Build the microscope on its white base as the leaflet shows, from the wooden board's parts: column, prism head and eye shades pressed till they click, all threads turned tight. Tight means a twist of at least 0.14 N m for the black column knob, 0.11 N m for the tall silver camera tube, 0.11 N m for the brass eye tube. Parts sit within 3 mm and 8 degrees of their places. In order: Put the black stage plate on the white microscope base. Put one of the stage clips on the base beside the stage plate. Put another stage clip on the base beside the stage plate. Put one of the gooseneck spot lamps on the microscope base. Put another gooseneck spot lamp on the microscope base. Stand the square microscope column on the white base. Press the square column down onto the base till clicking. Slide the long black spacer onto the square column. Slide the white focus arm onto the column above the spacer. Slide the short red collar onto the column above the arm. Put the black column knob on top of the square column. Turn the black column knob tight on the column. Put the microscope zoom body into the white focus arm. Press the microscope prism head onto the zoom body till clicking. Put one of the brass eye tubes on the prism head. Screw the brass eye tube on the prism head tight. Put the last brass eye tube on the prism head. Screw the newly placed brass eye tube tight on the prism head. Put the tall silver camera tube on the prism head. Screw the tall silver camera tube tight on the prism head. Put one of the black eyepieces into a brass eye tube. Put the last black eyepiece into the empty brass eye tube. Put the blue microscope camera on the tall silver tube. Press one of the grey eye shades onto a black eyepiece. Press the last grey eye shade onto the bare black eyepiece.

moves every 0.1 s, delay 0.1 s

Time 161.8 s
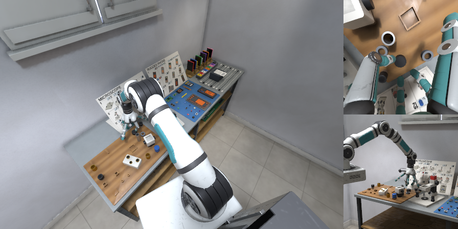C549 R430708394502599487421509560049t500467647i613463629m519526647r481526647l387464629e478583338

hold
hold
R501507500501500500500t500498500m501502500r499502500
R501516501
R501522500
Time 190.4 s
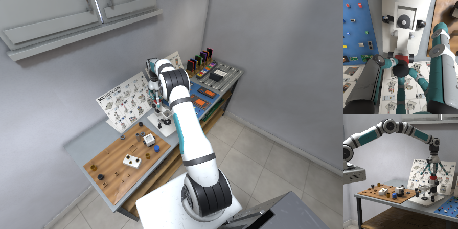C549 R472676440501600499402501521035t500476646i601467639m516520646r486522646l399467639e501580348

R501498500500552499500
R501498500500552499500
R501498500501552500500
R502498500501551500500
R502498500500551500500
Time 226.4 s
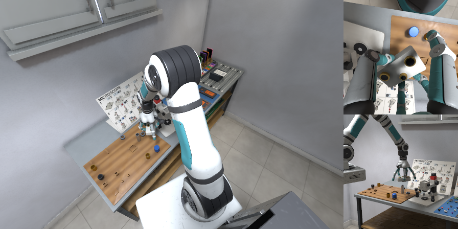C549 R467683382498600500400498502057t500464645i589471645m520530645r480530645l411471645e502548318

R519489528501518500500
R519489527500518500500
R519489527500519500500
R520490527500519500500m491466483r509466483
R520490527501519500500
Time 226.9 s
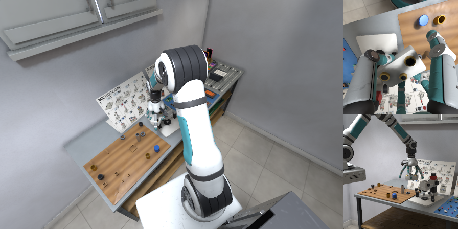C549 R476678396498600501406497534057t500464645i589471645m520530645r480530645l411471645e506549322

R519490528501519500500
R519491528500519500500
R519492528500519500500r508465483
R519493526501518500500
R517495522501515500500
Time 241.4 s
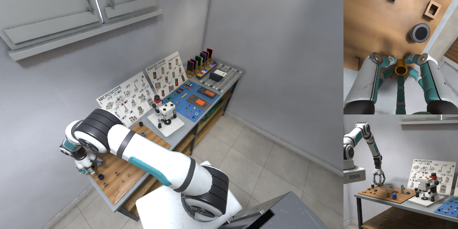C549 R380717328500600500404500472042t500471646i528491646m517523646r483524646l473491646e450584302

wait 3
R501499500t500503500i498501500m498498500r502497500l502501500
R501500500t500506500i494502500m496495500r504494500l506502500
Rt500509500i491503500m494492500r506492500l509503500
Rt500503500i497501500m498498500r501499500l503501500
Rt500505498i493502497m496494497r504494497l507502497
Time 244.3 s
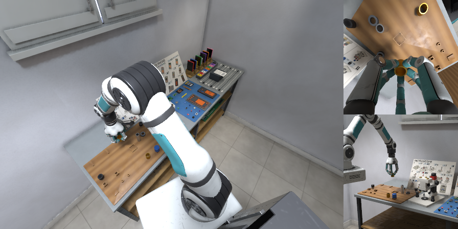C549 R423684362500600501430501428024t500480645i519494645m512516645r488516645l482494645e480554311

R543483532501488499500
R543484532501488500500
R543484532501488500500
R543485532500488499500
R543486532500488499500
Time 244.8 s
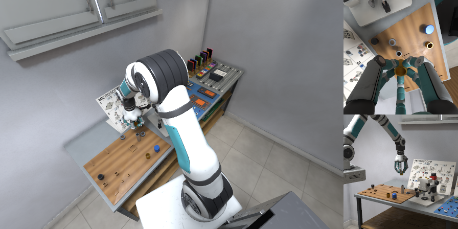C549 R446675379500600502449502414024t500480645i519494645m512516645r488516645l482494645e493549314

R543486532501488500500
R544486532501487500500
R544487532501487499500
R543489533501488499500
R542490531501489500500
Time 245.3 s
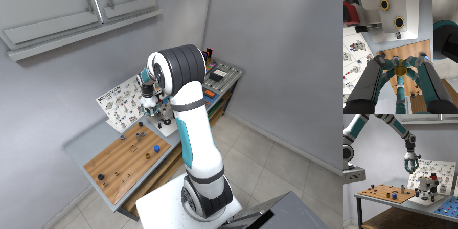C549 R469669397500600502470502405024t500480645i519494645m512516645r488516645l482494645e503548319

R540491529501489500500
R533494524501491500500
R524498517500493499500
R513503509
R505506504
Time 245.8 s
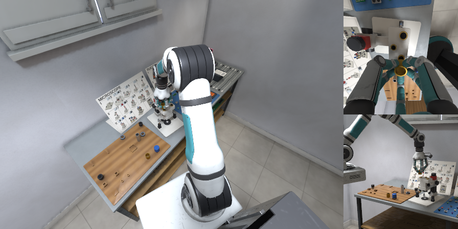C549 R486666410500600503486502401024t500480645i519494645m512516645r488516645l482494645e510550324

R502505500501500500500
hold
hold
hold
Ri481504489r512485489
hold
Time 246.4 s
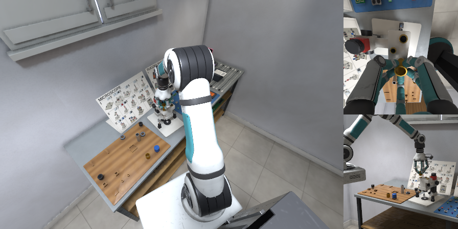C549 R486668410500600503486503401024t500480645i519494645m512516645r488516645l482494645e510550325

hold
hold
hold
R500500499
hold
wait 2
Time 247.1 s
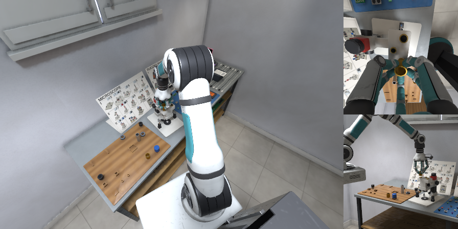C549 R486668410500600503486503401024t500480645i519493645m512516645r488516645l482494645e510551325

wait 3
R501500499
R502502499
R502503499
R502504500
R501504500
R501504500
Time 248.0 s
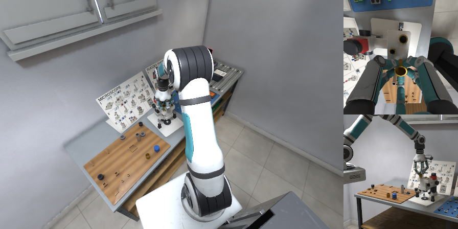C549 R487670410500600503486503401024t500480645i519493645m512516645r488516645l482494645e510551326

R500504499
R501504499t500514492m488486490
R501504499
R501499499
hold
hold
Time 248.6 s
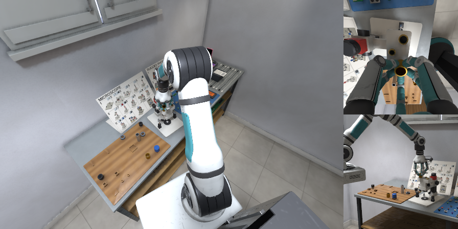C549 R486672410500600503486503401024t500480645i519493645m512516645r489516645l482494645e510552327

hold
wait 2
R501499500500503500500
R501499500500522501500
R501499500500542502500
R501499500500551502500
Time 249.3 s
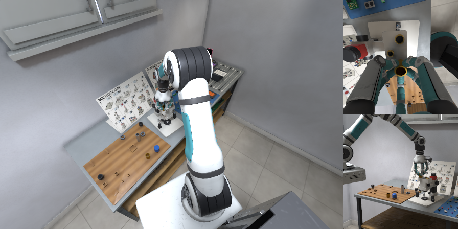C549 R486672410500600503465503406024t500480645i519493645m512516645r489516645l482494645e510552327

R501500499500553502500
R501500499500553502500
R501499499500553502500
R501499500500553501500
R501500499500554501500
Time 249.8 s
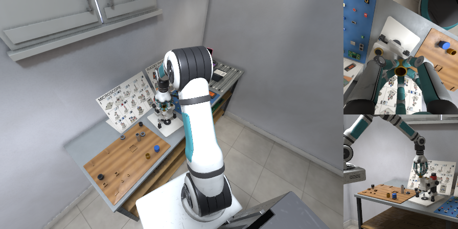C549 R486672410500600503403500477024t500480645i519493645m512516645r489516645l481494645e510552327

R501500499500554502500
R501499499500553502500
R501500500500553502500
R501500500500553502500
R501499499500553502500i481505489r511484489l517505490
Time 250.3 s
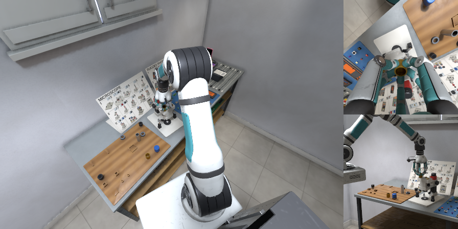C549 R486672410500600503427498569024t500480645i519493645m512516645r489516645l481494645e510552327

R501500499501553502500
R501500500501554502500
R501499500500554502500
R501500500500553502500
R501500500500553502500
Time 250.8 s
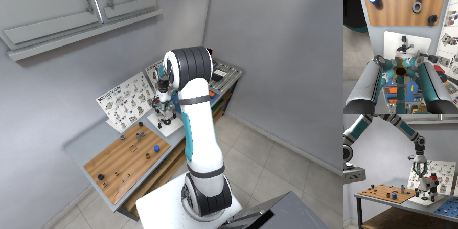C549 R486672410500600503518497598024t500480645i519494645m512516645r488516645l482494645e510552327

R501500499500553502500
R501500500500553502500
R501500500501553501500
R501500500501554501500
R501500500500554502500
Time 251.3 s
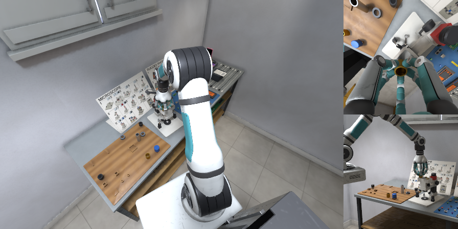C549 R486672410500600503592498539024t500480645i519494645m512516645r488516645l482494644e510552327

R501500500500553502500
R501500500500553502500
R501500500501553502500
R501500500501553501500
R501500499500550501500
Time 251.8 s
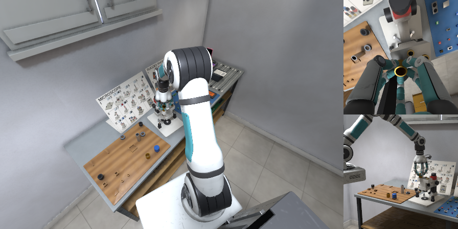C549 R486672410500600503583502445024t500480645i519494645m512516645r488516645l482494644e510552327

R501500500500532501500
hold
hold
hold
R501500500500498500500t500507496i490503495m494492495r506492495l509502496
R501500500500497500500t500499500i499500500m500499500r500499500l501500500
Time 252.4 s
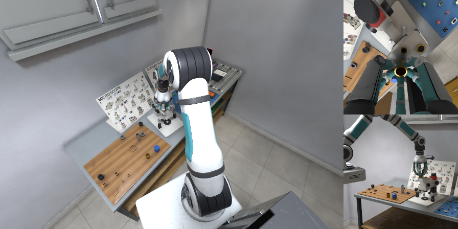C549 R486672410500600503557502418024t500480645i519494645m512516645r488516645l482494644e510552327

R501500500500497500500i501500500m500501500r500501500l499500500
R501500499501496500500
R501499499501493500500t500499500i501499500m501500500r500500499
R501498499500489500500i501499500m501500500r500500499l499500500
R501498499500480499500t500499500m501501500r500501500
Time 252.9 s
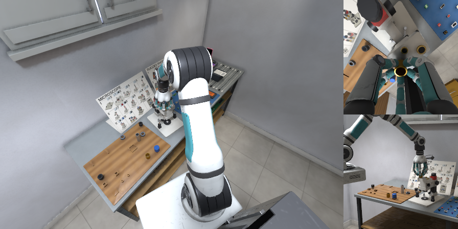C549 R486672410500600504562503422028t500478645i521494645m512518646r487518646l480493645e510552327

R501499500500471499500r500501500
R501499499500460499500l500500499
R501499499500452499500
R501499499500449498500
R501499500500449498500
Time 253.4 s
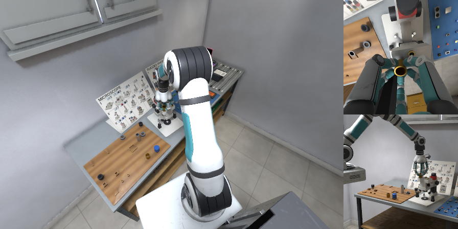C549 R486672410500600503596501471030t500477645i522493645m513519646r487519645l479493645e510552327

R500499500500449499500
R501499499500448499500
R501499499500448498500
R501499499500449498500
R501500500500449499500
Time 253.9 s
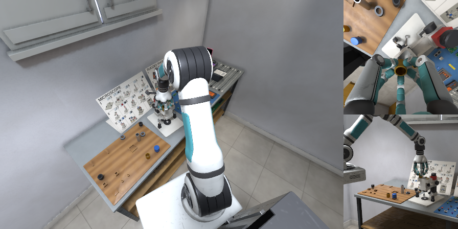C549 R486672410500600503579498562030t500477645i522493645m513519646r487519645l478492644e510552327

R501499500500448499500
R501499499500448498500t500499500i501500500m501501500r499501500l499500501
R500499499500448498500
R500499499500449498500
R501499499500449498500t500498501i502499501m501501501r499501501l499500501
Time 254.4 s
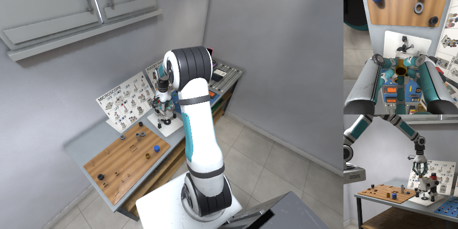C549 R486672410500600503494497600032t500476645i522493645m514519646r486519645l478492645e510552327

R501499499500448499500i502499501m501501501r499501501l498500501
R501499500500448499500t500498501i502499501m501501501r499501501
R501499500500449498500
R501500499500449498500m501501500r499501500
R501500499500448498500
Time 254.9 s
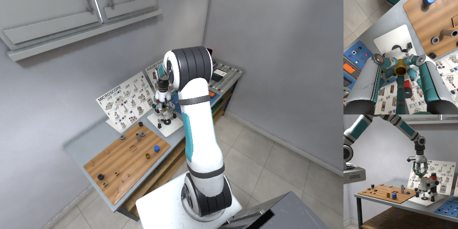C549 R486672410500600503415499553035t500474646i524492646m515521647r485521646l476492646e510552327

R501499499500448498500i501500500
R501499499500449498500l499500500
R501499499500452499500
R501499499500470499500
R501499500500489500500
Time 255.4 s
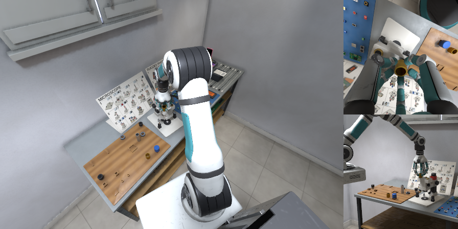C549 R486672410500600503407502463037t500474646i525492646m516521646r484521646l475492646e510552327

hold
hold
R500499499500502500500t500501500i499500500m499499500r501499500l501500500
R500499499500503500500t500504500i496501500m497496500r503497500l504501500
R501499499500503500500
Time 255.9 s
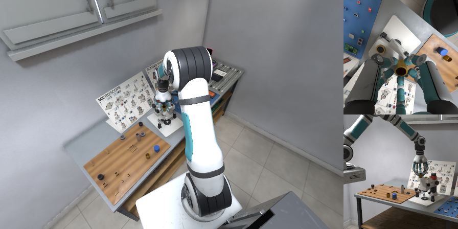C549 R486672410500600503411502455037t500474646i525492646m516521646r484521646l475492646e510552327

R501499499500503500500t500504500i496501500m497496500r503496500l504501500
R501499499500506500500t500504500i496501500m497496500r502496500l504501500
R501499499500510500500t500505500i496501500m499500500r502496500l504501500
R501499500500519501500t500501500i499501500m498498499r501499500l501500500
R501499500501529501500t500506496i491503495m493491494r506492495l509503495
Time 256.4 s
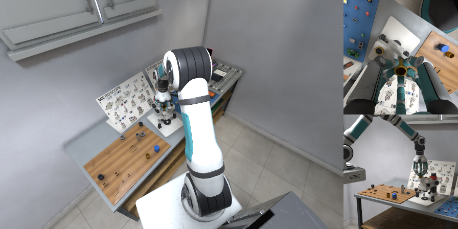C549 R486672410501600503407502464027t500479647i520493647m513518647r488518647l479494647e510552327

R501500499501540501500t500512493i483506490m488484489r510485490l517505490
R501500499500548502500t500516491i479507487m485480486r513481486l521506487
R501499499500551502500m486481487r512482487
R501499500500551502500
R501498499500552502500i481508488m487482487l520505488
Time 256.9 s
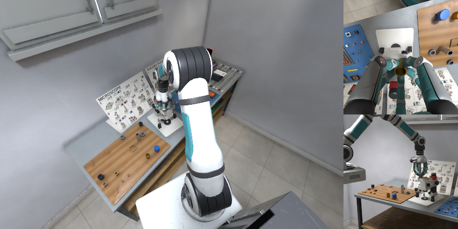C549 R486672410501600503407499537024t500480646i518493646m512516646r489516646l481495646e510552327

R501498499500552502500
R501499500501552501500
R501499500501552501500
R501499499501551502500
R501499500501551502500
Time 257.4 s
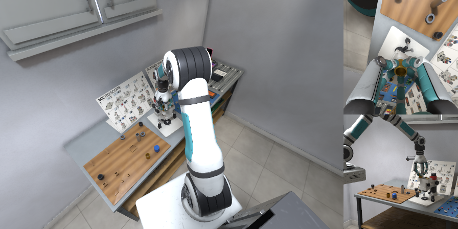C549 R486672410501600503478497597024t500480646i518493646m512516646r489516646l481495646e510552327

R501499500500552502500
R501499500500552502500m486482487l520504488
R501499500501552502500
R501499499501552502500
R501499499501551501500
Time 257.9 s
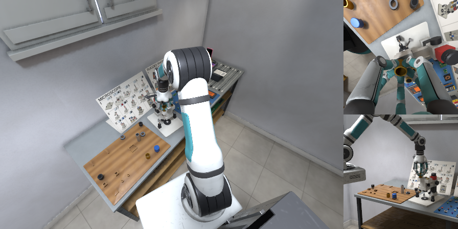C549 R486672410500600503567498574024t500480646i518493646m512516646r489516646l481494646e510552327

R501499500500551501500
R501499500501552502500
R501499499501552502500
R501499499501552501500i482509489m487482487l520503489
R501499500500552501500
